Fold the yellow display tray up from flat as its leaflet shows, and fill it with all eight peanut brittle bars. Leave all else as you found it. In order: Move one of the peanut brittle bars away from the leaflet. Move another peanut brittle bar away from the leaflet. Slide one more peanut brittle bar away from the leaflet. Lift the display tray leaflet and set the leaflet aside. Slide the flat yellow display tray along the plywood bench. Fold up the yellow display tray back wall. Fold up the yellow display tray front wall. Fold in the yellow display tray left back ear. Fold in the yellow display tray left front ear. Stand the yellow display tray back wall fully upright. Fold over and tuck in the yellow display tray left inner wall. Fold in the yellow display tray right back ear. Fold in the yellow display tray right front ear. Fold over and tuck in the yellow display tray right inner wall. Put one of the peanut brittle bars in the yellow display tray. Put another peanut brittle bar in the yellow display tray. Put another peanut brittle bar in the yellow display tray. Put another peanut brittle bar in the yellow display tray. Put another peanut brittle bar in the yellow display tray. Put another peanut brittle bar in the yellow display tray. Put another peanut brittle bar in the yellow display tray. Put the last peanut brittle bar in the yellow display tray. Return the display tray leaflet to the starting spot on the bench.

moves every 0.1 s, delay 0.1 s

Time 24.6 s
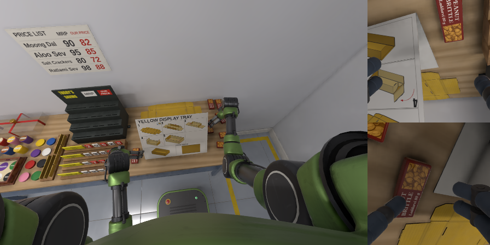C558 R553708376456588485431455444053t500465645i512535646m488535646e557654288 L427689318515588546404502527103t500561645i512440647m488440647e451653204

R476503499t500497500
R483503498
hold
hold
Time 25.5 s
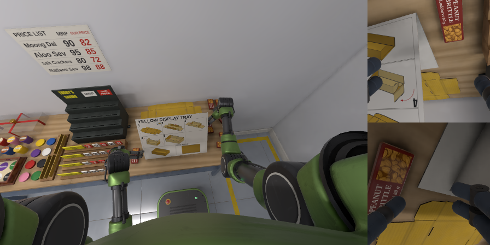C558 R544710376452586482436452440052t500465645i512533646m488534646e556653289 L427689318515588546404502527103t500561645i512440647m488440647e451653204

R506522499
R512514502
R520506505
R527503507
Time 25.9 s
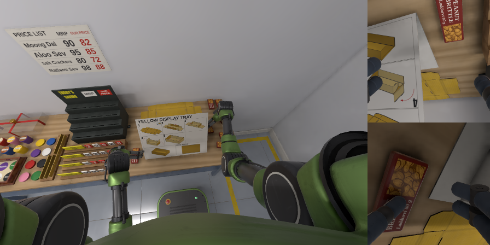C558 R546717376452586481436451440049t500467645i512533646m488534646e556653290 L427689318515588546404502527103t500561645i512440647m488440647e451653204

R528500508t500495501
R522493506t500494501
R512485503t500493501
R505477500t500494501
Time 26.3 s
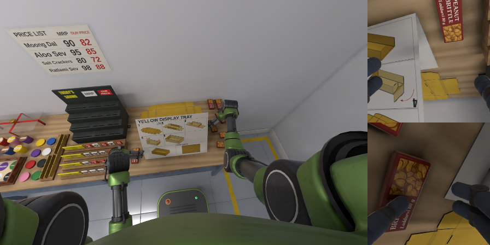C558 R554717379452586481436451441049t500467645i512533646m488534646e559651294 L427689319515588546404502527103t500561645i512440647m488440647e451653204

R501475499t500499500
R500481498t500502500
R499489499
hold
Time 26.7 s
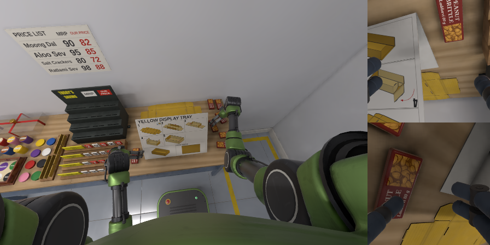C558 R556710379452586481436451440053t500463646i512533646m488534646e559651293 L427689318515588546404502527103t500561645i512440647m488440647e451653204

hold
hold
hold
R490490503501497501500t500502500i500499500m500499500
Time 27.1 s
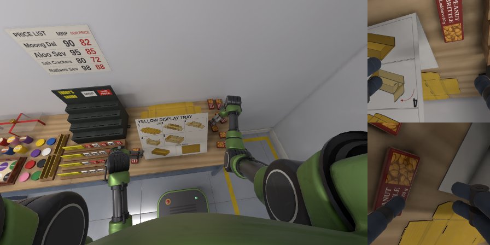C558 R555709379452586481436451441052t500465646i512533646m488534646e559651293 L427689318515588546404502527103t500561645i512440647m488440647e451653204

R479481508501494501500t500507499i500496500m500495500
R464468515502490502500t500503499i500498500m500498500
R453459519502487502500t500507498i500494499m500494499
R445451522503485503500t500498500i500501500m500501500
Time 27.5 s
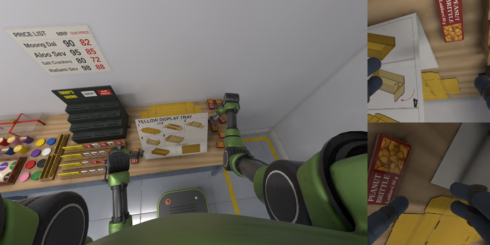C558 R550704382452585479440451437045t500469645i512531646m488531646e558650296 L427689319515588546404502527103t500561645i512440647m488440647e451653204

R442448520503485503500t500497501
R441446516503484503500
R441445511504484503500
R441444505504482503500
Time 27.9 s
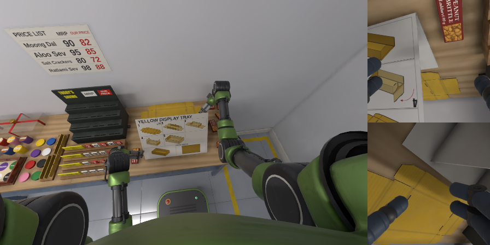C558 R531688388454585474453452426047t500468645i512531646m488531646e552645304 L427689318515588546404502527103t500561645i512440647m488440647e451653204

R440444499504482503500
R440446490504480503500
R440448482504479503500
R441452472504477503500
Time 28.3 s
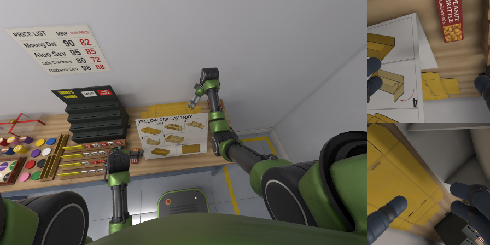C558 R512670389457585469471455416048t500467645i512532646m488532646e544641310 L427689318515588546404502527103t500561645i512440647m488440647e451653204

R442457464504475502500
R446464459504475502500
R452473457504477501500
R467491462503483501500
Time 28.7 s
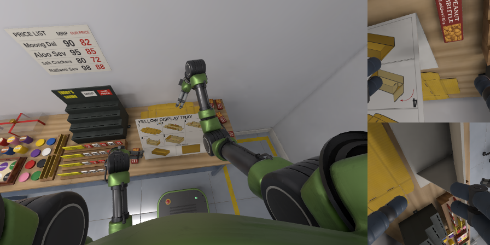C558 R492655378465586462497459409048t500467645i512532646m488532646e536639310 L427689318515588546404502527103t500561645i512440647m488440647e452653204

R481506469502489501500
R493511481
hold
hold
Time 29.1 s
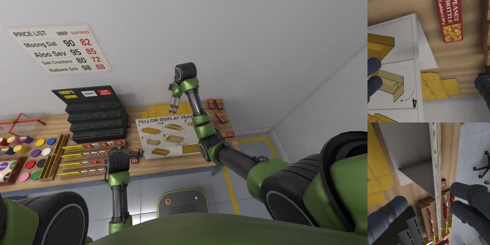C558 R484654368471587460511462408048t500467645i512532646m488532646e532642305 L427689318515588546404502527103t500561645i512440647m488440647e452653204

hold
hold
R501505493499500500500t500504500i500496500m500496500
R501511488t500505500m500495500
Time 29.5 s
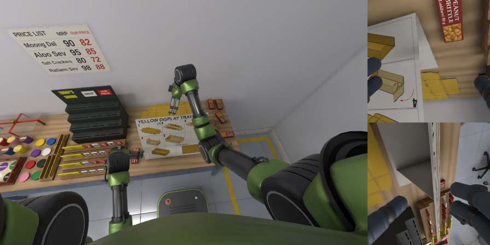C558 R484655367471587460512461408048t500467645i512532646m488532646e532642304 L427689318515588546404502527103t500561645i512440647m488440647e452653204

R502517485t500505500i500496500
R502520485t500505500i500496500m500495500
R503522485t500505500i500496500m500495500
R503522486t500505500i500496500
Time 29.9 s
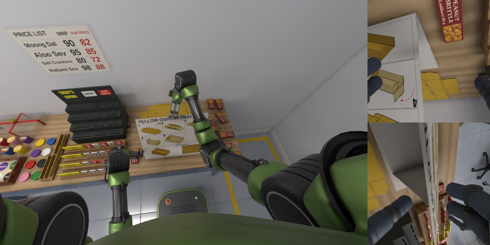C558 R484661363471586459512461409036t500473645i512527646m488526646e534645300 L427689318515588546404502527103t500561645i512440647m488440647e452653204

R502520487t500505500i500496500m500496500
R502518489t500505500i500496500m500496500
R501512492t500505500i500496500m500496500
R501507495t500505500i500496500m500496500
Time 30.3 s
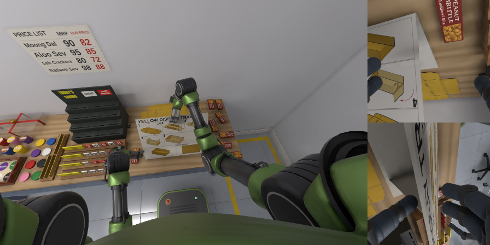C558 R485668359471586459512461409025t500480645i512522646m488521646e536648295 L427689318515588546404502527103t500561645i512440647m488440647e452653204

Rt500505500i500496500m500496500
Rt500505500i500496500m500496500
Rt500505500i500496500m500496500
Rt500505500i500496500m500496500
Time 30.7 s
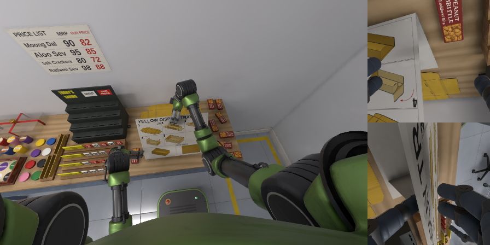C558 R485669358471586459512461409014t500486645i512517646m488517646e536649294 L427689318515588546404502527103t500561645i512440647m488440647e452653204

Rt500505500i500496500m500496500
Rt500505500i500496500m500496500
Rt500505500i500496500m500495500
Rt500500499i500496500m500495500
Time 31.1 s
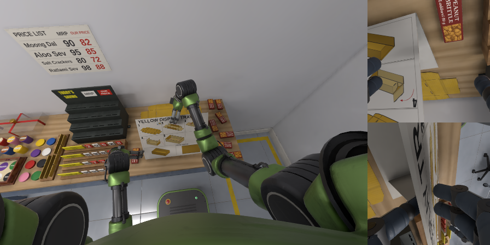C558 R485669358471586459512461409005t500491646i512513646m488512646e536649294 L427689318515588546404502527103t500561645i512440647m488440647e452653204

Rt500499499i500496500m500495500
Rt500498500i500496500m500495500
Ri500496500m500498500
Ri500495500m500500499
R501498497t500509496i500495498m500494497
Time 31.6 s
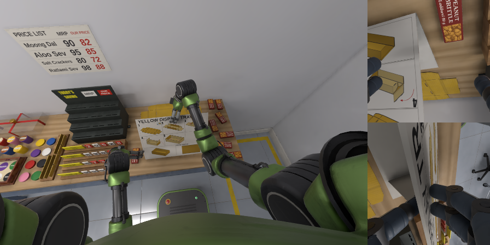C558 R485669358471586459512461409002t500490646i512509646m488508647e536649294 L427689318515588546404502527103t500561645i512440647m488440647e452653204

R501497496t500517491i500490494m500487494
R501495494t500523487i500485492m500483492
R501494493i500485492
R501495494
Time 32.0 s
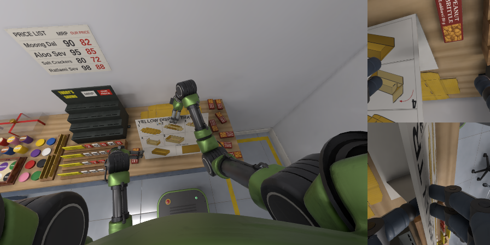C558 R485668357471586459512461409000t500492644i512507646m488506646e536650293 L427689318515588546404502527103t500561645i512440647m488440647e452653204

hold
R501497498t500520489
hold
hold
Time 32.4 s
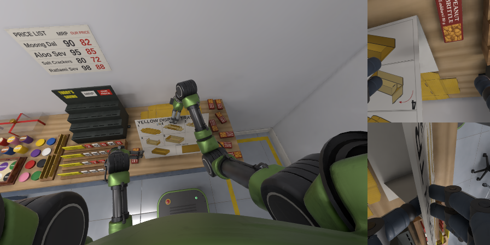C558 R485667356471586459512461409000t500492644i512507646m488506646e536650293 L427689318515588546404502527103t500561645i512440647m488440647e452653204

hold
R502487500
R503476500
R507466503
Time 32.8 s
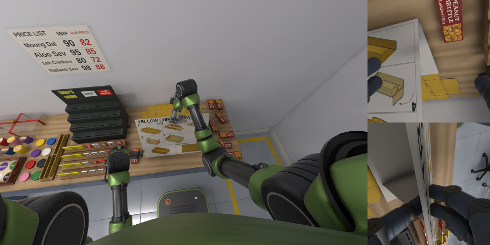C558 R485665356471586459512461409000t500492644i512507646m488506646e536650293 L427689318515588546404502527103t500561645i512440647m488440647e452653204

R512465506
R524470513500501499500
R536478519500502499500
R546486524500503500500
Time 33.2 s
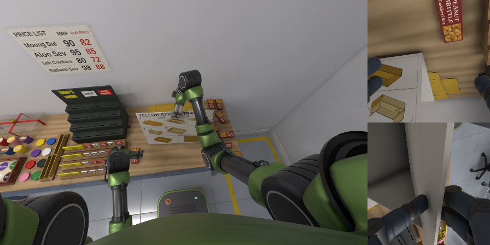C558 R490655359471587459511461409000t500493644i512507646m488507646e536647298 L427689318515588546404502527103t500561645i512440647m488440647e452653204

R552492527
R554495529500502500500
R555496529500502500500 L501500502
R555496529500503499500t500519490i500484492m500482491 L505504520
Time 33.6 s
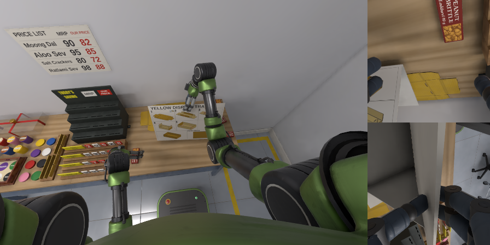C558 R504653367469586460509461409000t500493644i512507646m488507646e541645303 L427689318515588546404502527103t500561645i512440647m488440647e452653204

R555496529500503499500 L511508540501501499500
R554496529500503500500 L515512558
R553496530 L518514567501501499500
R551497528500502500500 L519515571501501499500
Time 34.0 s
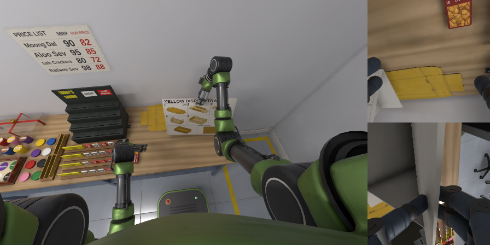C558 R524652379468586461506460408000t500493644i512507646m488506646e549641310 L430692332516587546404503527103t500561645i512440647m488440647e448656214

R547496525501502499500 L520514571502501499500
R533497516501502499500 L519514571
L519513571502501498500
L518513571
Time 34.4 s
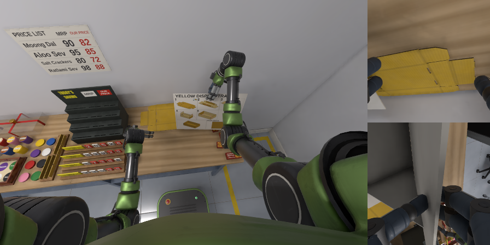C558 R538651386467586461504460408000t500493644i512507646m488506646e555637315 L436697353517587547404503528103t500561645i512440647m488440647e445660235

L518514571502501498500
R500498499500500500500 L518514571
L518515571502501499500
L519515570502501499500
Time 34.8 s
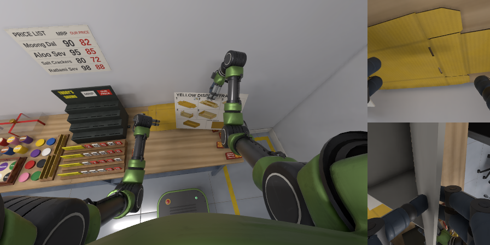C558 R539651387467587462503461408000t500493644i512507646m488506646e556637315 L443703380519585548405505529103t500561645i512440647m488440647e445658258

L517516567
L515520556501501499500
R499498498 L511525543501500499500
L506531525501500499500
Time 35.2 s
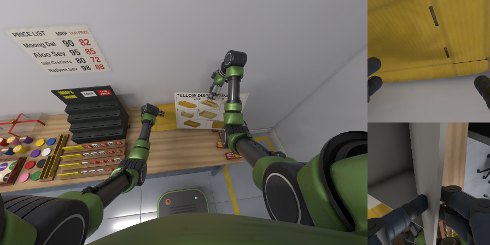C558 R539651387467586462504461408000t500493644i512507646m488506646e556637315 L448708400520585549405505530103t500561645i512440647m488440647e447650280

L502532511
L500524502
hold
hold
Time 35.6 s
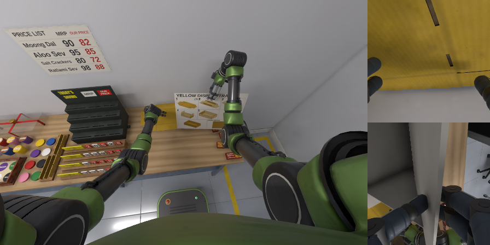C558 R539651386467586462504461408000t500493644i512507646m488506646e556637315 L450718406521584550405506530103t500561645i512440647m488440647e448645290

hold
hold
hold
hold
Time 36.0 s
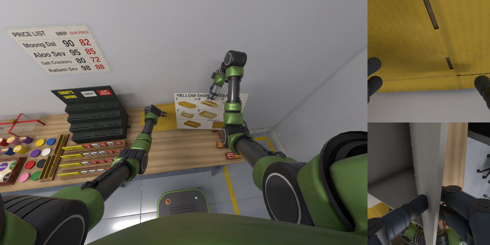C558 R539651386467586462504461408000t500493644i512507646m488506646e556637315 L449719406521584550405506530103t500561645i512440647m488440647e448645290

Rt500518491i500483491 L499498498
hold
L499498497
hold
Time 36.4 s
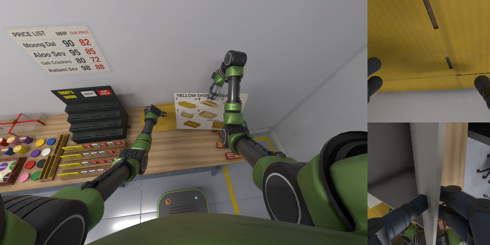C558 R539651386467586462504461408000t500492644i512507646m488506646e556637315 L449719406521584550405506530103t500561645i512440647m488440647e448645290

L499499498
hold
hold
L500507499
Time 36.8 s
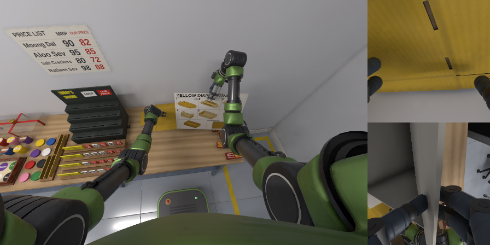C558 R539651386467586462504461408000t500492644i512507646m488506646e556637315 L449719406521584550405506530103t500561645i512440647m488440647e448645290

L500515499
L500519499
L500515497
L502509486
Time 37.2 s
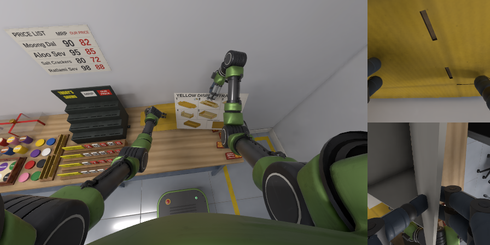C558 R539651386467586462504461408000t500492644i512507646m488506646e556637315 L449724406521584550405506530103t500561645i512440647m488440647e448644292

L505504472
L507503461
L508502456
L509502455t500499501
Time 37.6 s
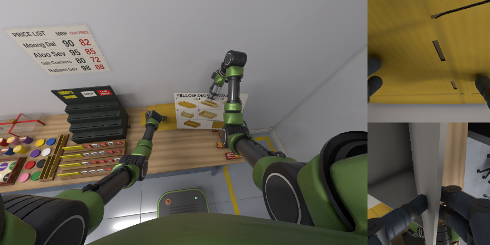C558 R539651386467586462504461408000t500492644i512507646m488506646e556637315 L451725399521584550405506530104t500562645i512440647m488440647e448648285

L509502455
L509502455
L509503455t500498501
L509503455
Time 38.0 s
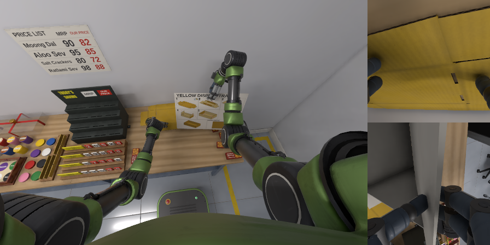C558 R539651387467586462504461408000t500492644i512507646m488506646e556637315 L454725385521584550405505530105t500562645i512440647m488440647e448655270

L509503455
L509503455499501499500t500497500
L509501458
L506501469t500497500
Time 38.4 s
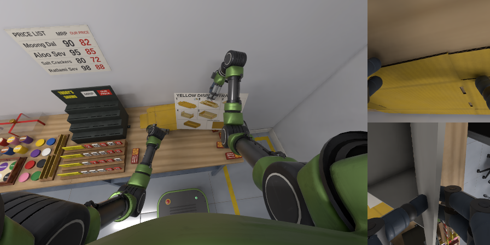C558 R539651387467586462504461408000t500492644i512507646m488506646e556637315 L457725373521584550405505531105t500562646i512440647m488440647e447659256

L504501482
hold
hold
hold
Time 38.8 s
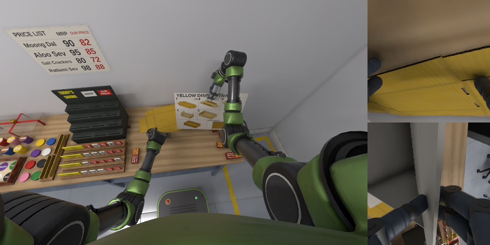C558 R539651387467586462504461408000t500492644i512507646m488506646e556637316 L458725366521584550405505531103t500561645i512440647m488440647e447660249

hold
L499490497t500507501i500492500m500492500
L496479499499502500500t500513501i500490501m500490501
L484475507495510505500i500490500m500490500
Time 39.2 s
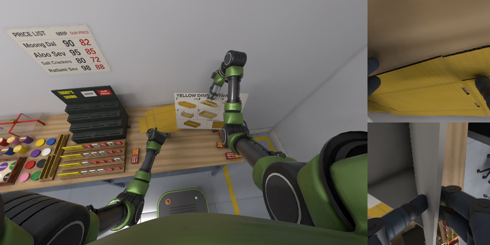C558 R539651387467586462504461408000t500492644i512507646m488506646e556637315 L458724365522584550405506531112t500565646i512435647m488435647e447660248

L470479515491520510500t500508499i500493500m500493500
L458486522487529515500t500503499
L450490527485534518500
L446493529484536520500
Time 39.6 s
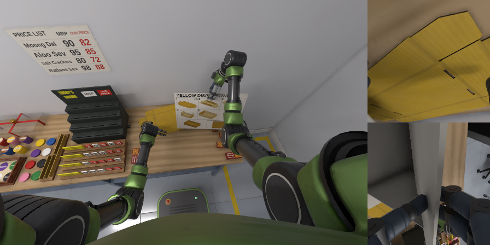C558 R539651387467586462504461408000t500492644i512507646m488506646e556637316 L449718370522591535415500552126t500575646i512426647m488426647e446659253

L445493529483537520500
L446494528483537520500
L449496526484536519500
L460504520488528515500
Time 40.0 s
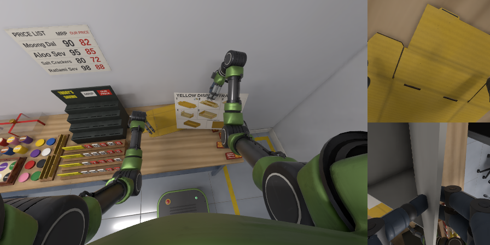C558 R539651387467586462504461408000t500492644i512507646m488506646e556637315 L431716379510599509444498583126t500575645i512426647m488426647e443655271

Rt500517491i500483490m500482490 L472512513492519511500
L485512506496510506500
L493507502
L498502499500502501500
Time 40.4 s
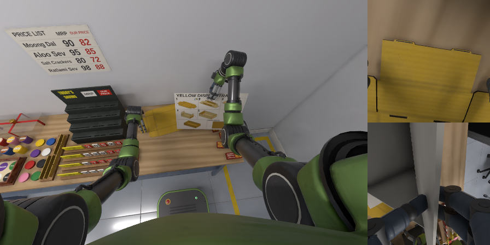C558 R539651386467586462504461408000t500492644i512507645m488506646e556637315 L422720384499600499463501593126t500575645i512426647m488426647e439649282

hold
hold
hold
Lt500509496i500491496m500491496
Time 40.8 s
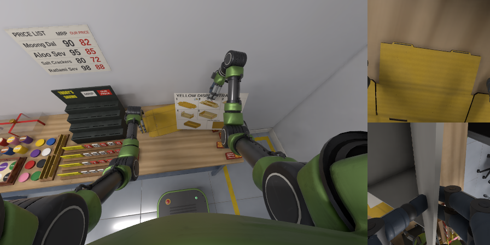C558 R539651386467586462504461408000t500492644i512507645m488506646e556637315 L421720384499600499464501593126t500575645i512426647m488426647e439649283

hold
Lt500507496
Li500497498m500497498
hold
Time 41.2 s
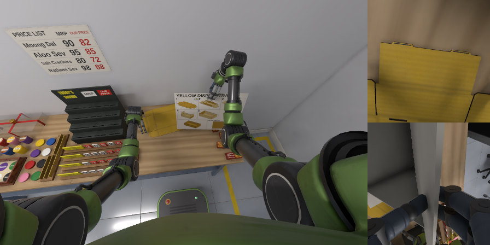C558 R539651386467586462504461408000t500492644i512507645m488506646e556637315 L421720384499600499464501593126t500583642i512418643m488418643e439649283

hold
hold
hold
hold
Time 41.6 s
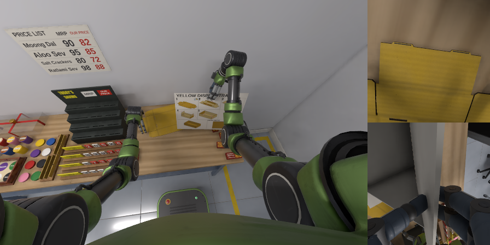C558 R539651386467586462504461408000t500492644i512507645m488506646e556637315 L421720384499600499464501593126t500584641i512417642m488417642e439649283

L499507499500499501500
L497515498500498501500
L497519498499498501500
L498516499500498501500
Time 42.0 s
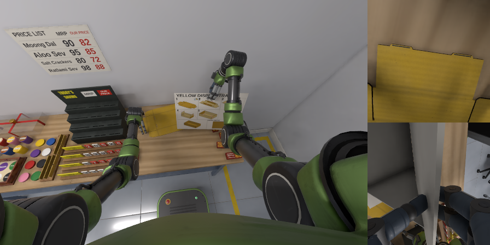C558 R539651386467586462504461408000t500492644i512507645m488506646e556637315 L421722384498600499463500593126t500584641i512417642m488417642e439649283

L499509499
hold
L500501498
hold
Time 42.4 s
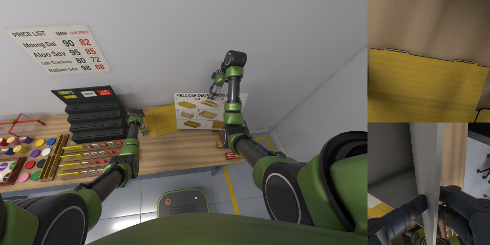C558 R539651386467586462504461408000t500492644i512507645m488506646e556637315 L421726384497600498462500592126t500584641i512417642m488417642e439648285

hold
hold
Lt500486504i500514504m500514504
hold
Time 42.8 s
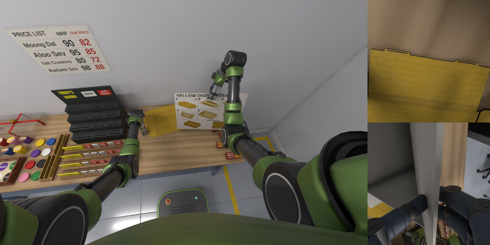C558 R539651386467586462504461408000t500492644i512507645m488506646e556637315 L421727384497600498462500592126t500584641i512417643m488417643e439648285

Lt500488503i500512503m500512503
Lt500493501i500508501
Lt500498502i500507501m500503502
Lt500493503i500504502m500507503
Lt500490503i500504502m500509503
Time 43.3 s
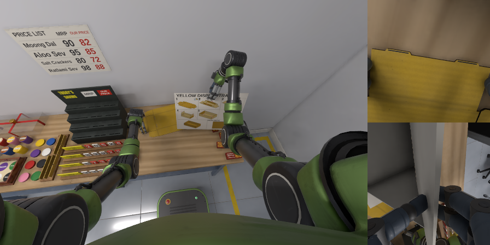C558 R539651386467586462504461408000t500492644i512507645m488506646e556637315 L421726384497600499462500592126t500573644i512431646m488427645e439648285

Lm500508502
Li500505501
hold
hold
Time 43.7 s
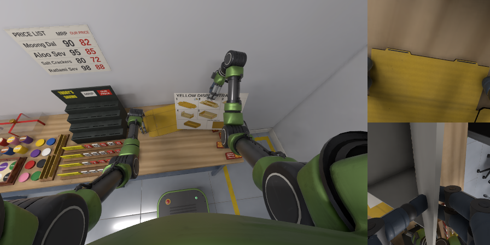C558 R539651387467586462504461408000t500492644i512507645m488506646e556637315 L421726384497600499462500592122t500570645i512431646m488428646e439648285

hold
hold
Lt500493502i500505502m500508502
hold
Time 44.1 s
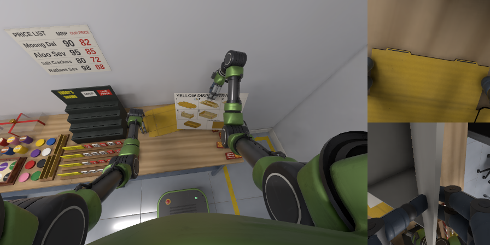C558 R539651387467586462504461408000t500492644i512507645m488506646e556637315 L420726384497600499462500592121t500569645i512432646m488429646e439648285

Rt500517492m500481490
Lt500492502i500506501m500508502
Lt500491502i500507501m500509502
L500502497t500490503i500508502m500509503
